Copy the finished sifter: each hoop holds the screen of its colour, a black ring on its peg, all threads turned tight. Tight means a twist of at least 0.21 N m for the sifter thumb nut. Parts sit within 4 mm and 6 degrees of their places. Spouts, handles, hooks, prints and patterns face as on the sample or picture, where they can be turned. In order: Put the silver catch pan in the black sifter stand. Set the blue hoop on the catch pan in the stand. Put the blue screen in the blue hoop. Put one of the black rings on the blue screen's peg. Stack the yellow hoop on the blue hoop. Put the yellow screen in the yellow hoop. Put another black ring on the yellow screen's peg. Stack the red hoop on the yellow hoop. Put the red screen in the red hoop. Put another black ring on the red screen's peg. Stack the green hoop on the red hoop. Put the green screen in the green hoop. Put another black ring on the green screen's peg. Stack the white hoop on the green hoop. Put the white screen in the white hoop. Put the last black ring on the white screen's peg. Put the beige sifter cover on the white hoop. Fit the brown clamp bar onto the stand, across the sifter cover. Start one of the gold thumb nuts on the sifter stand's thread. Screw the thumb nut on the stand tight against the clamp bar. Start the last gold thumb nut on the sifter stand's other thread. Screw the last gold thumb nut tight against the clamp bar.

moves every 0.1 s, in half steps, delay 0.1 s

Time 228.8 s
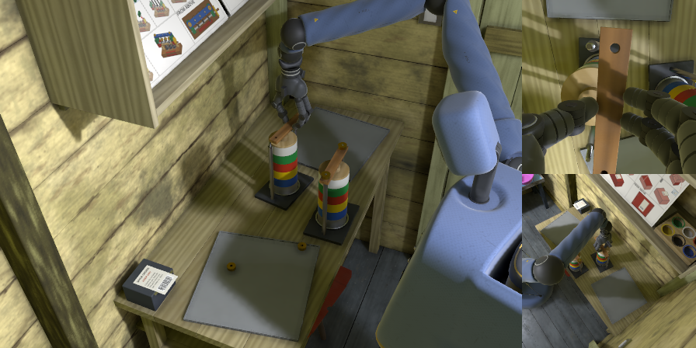C540 R510779645500600500582500442024t500477676i515524677m485524678e617667629

R490498502500498500500
R492498502
R492498502
R490500502
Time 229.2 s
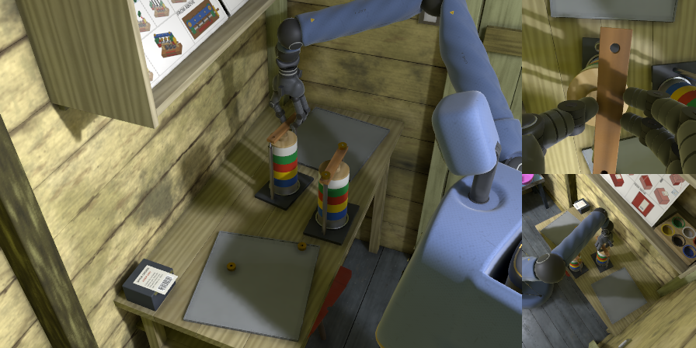C540 R508779646500600500582500443024t500477676i515524677m485524678e615668629

R490500502
R492500502502498500500
R492498502
R494498501
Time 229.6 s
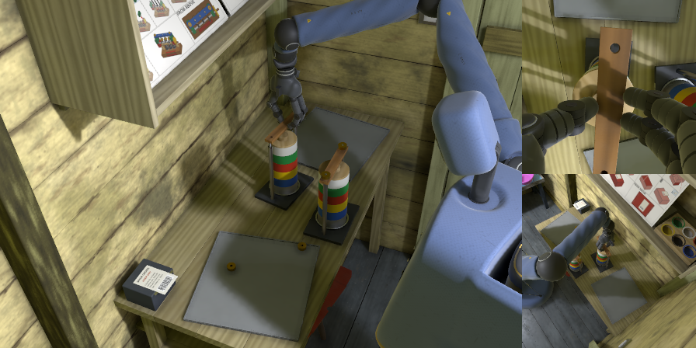C540 R506780648500600500583500444024t500477676i515524677m485524678e612668629

R496500501
hold
R498498498500498500500
R498500498
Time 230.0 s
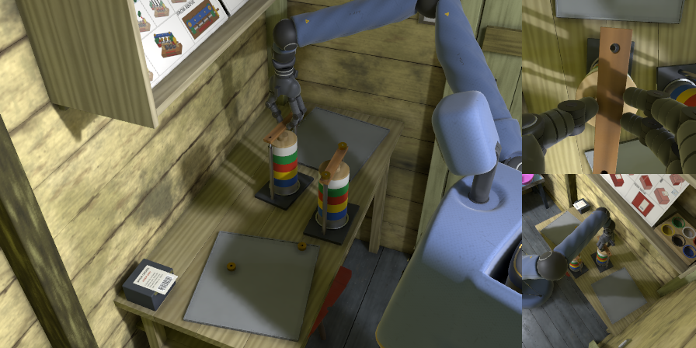C540 R505780648500600500583500444024t500477676i515524677m485524678e611669629

R499504496
R499508496
R499508496
R502508498
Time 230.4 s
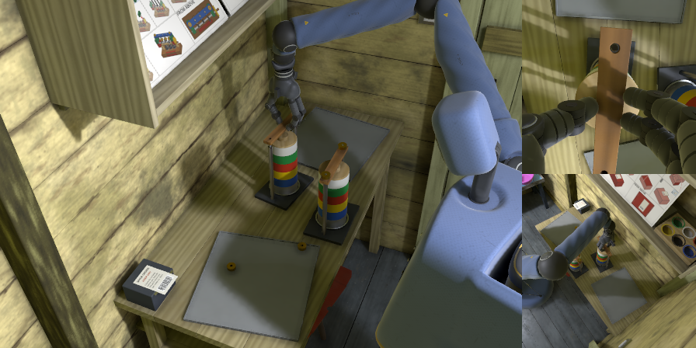C540 R505782648500600500583500444024t500477676i515524677m485524678e611670629

R502508498
R499506496
R499506496
R499508496
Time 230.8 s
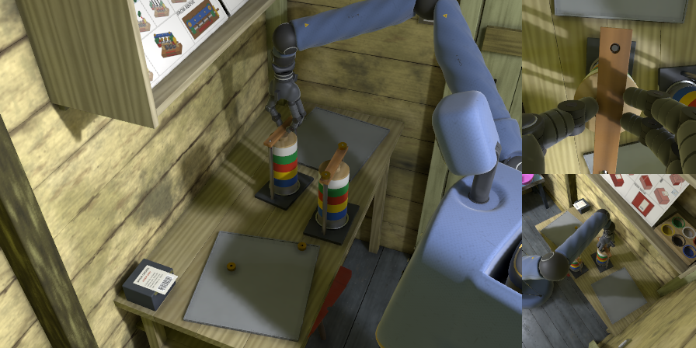C540 R505785648500600500583500444024t500477676i515524677m485524678e611671630

R502508498
R502506498e496504503
R499506496
R499506496
